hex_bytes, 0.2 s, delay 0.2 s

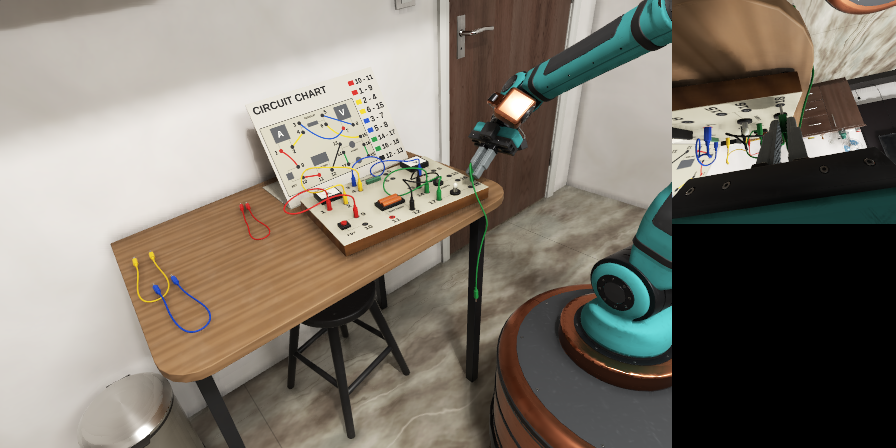R 270 468 917, -63 63 -45, 59 0 -81, 10. Base. Camera 1298, -8 52 85, 99 15 0

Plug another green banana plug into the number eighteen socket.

800800800800800800FFF800800800
